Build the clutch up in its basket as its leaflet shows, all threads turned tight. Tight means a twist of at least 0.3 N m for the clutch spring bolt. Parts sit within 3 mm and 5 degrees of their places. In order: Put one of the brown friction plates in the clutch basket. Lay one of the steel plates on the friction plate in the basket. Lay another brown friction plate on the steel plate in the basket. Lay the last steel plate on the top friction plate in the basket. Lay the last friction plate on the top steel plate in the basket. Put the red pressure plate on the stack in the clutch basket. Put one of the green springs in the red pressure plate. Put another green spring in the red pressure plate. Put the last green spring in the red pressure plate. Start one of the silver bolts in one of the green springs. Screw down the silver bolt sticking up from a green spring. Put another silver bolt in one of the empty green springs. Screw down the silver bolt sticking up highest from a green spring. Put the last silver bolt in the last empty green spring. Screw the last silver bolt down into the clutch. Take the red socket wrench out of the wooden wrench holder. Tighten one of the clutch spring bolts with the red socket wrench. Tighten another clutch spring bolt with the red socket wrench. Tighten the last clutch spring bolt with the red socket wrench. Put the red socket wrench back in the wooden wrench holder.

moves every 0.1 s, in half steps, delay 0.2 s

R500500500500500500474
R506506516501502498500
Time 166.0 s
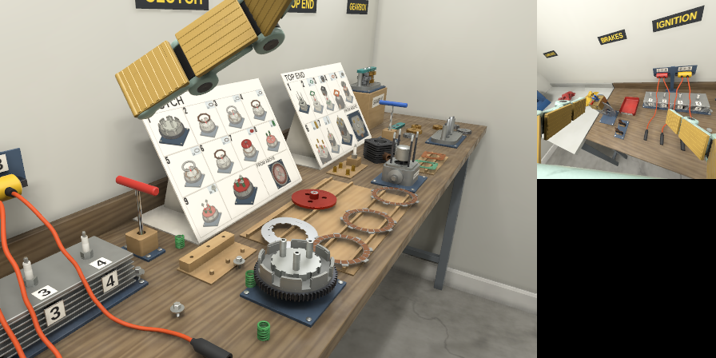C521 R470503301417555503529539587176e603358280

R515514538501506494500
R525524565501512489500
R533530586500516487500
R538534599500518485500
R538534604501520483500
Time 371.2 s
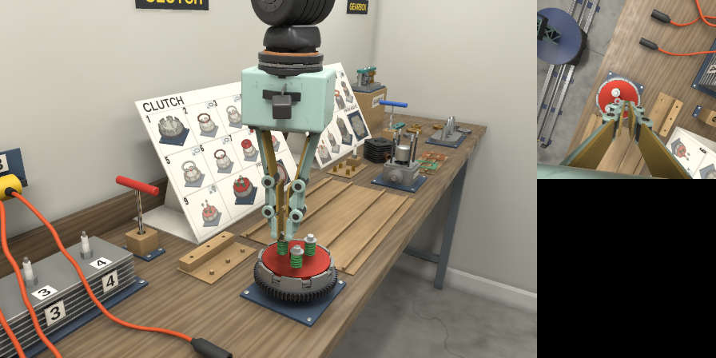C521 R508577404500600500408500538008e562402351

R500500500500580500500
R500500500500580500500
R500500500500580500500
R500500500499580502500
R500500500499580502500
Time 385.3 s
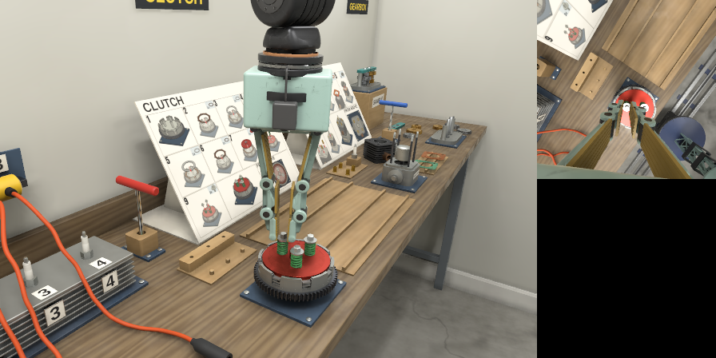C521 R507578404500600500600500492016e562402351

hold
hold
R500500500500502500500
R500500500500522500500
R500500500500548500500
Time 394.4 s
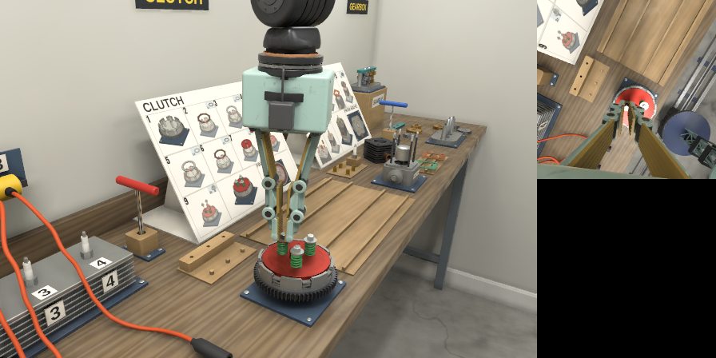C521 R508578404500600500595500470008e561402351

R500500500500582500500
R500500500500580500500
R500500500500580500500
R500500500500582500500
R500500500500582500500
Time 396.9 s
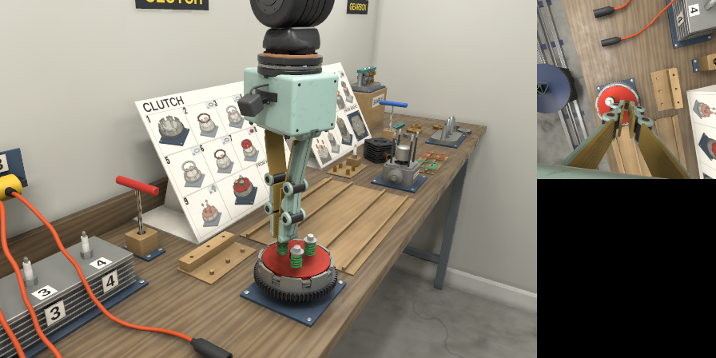C521 R508578404500600500448500585008e561402351

R500500500500580500500
R500500500500580500500
R500500500500574500500
R498500499500564500500
R498500499500540500500
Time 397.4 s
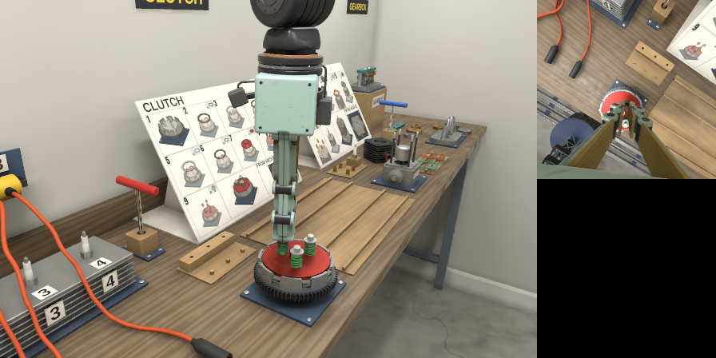C521 R508578404500600500522500598008e561402351

hold
hold
R499500502500500500516
hold
hold
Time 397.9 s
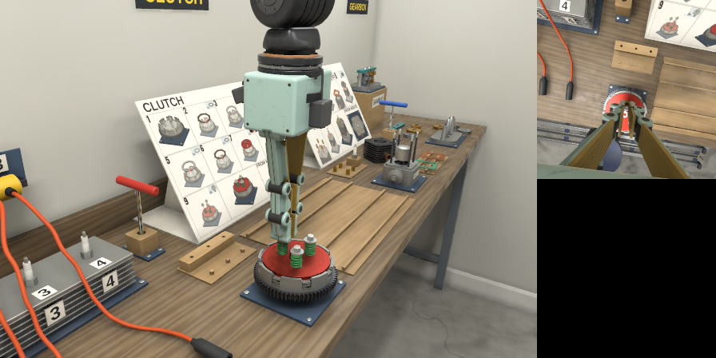C521 R508578404500600500551500586008e561402351

hold
hold
hold
R495484502499492502519
R487468505499480502500
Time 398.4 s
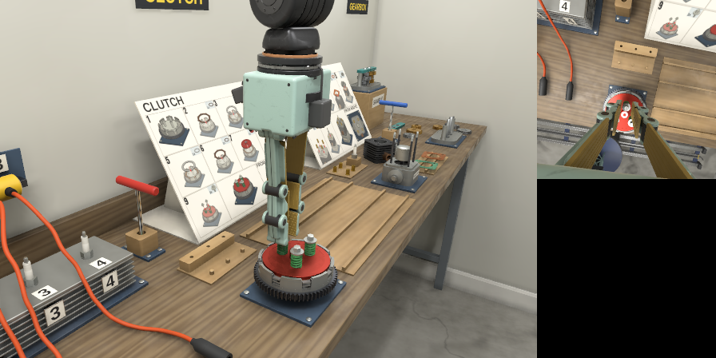C521 R507578404500600500551500586025e561402351

R471468511499460502500
R457482517499442502500
R448488522498430504500
R448486522498426504500
R446486521498428504500
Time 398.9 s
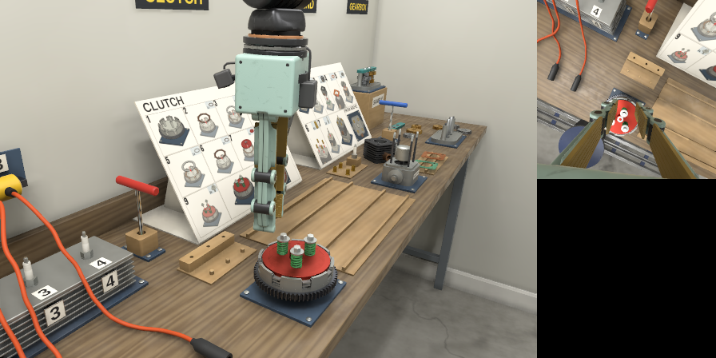C521 R502572406499600499525501597044e561402350

R446488521498428504500
R448486522499428506500
R448488522500428509500
R448486522500428509500
R448486522501428507500
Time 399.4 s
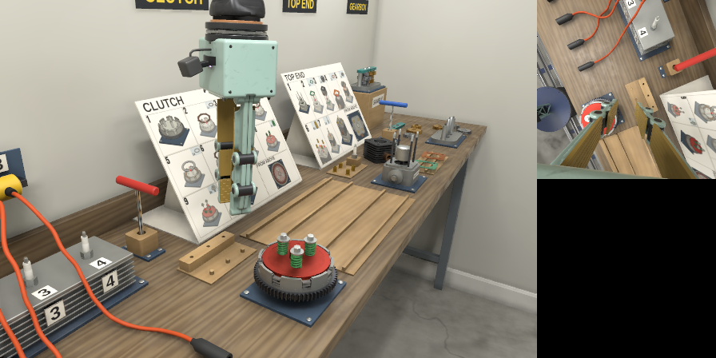C521 R487568412498600496457503590044e555409353

R448488522501428507500
R448488522500428509500
R448486522500428509500
R445486523502428510500
R446486521502428510500
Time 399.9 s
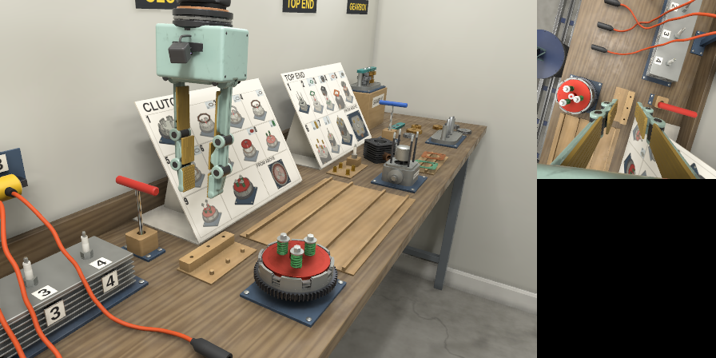C521 R472564419496600493407499536044e549417357

R448488522502428510500
R448488522503428512500
R446488521503430512500
R449486520503432512500
R449490520503434512500
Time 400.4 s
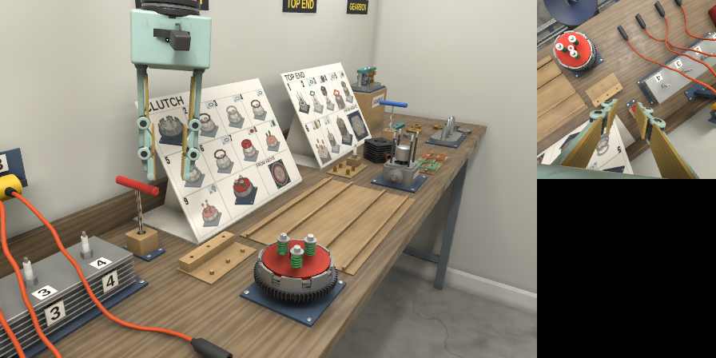C521 R457560425494599490405491469044e543427360

R456490519502440510500
R461492517503448508500
R470504512503460508500
R481512509501474507500
R490520507500486504500
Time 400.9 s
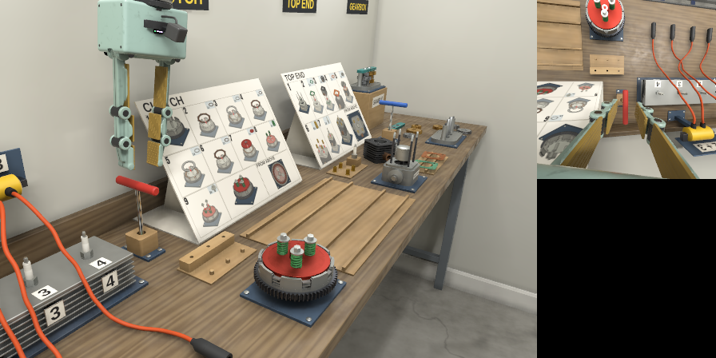C521 R446557429493599488435486425044e537440364

R496520503
R500512500
R500508500
hold
hold
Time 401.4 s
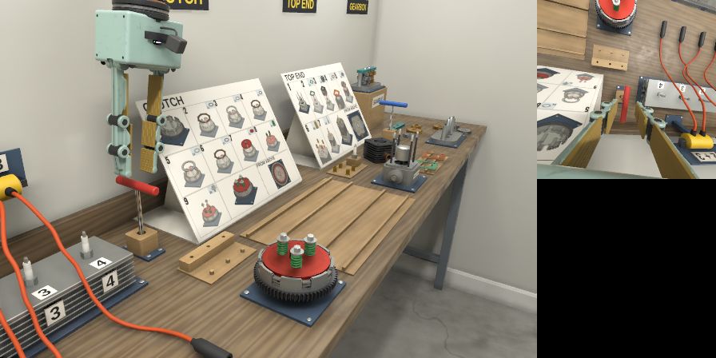C521 R443561431492599487446485417044e535445366

hold
R499518497500500500488
R497536496
R496544498
R500536500
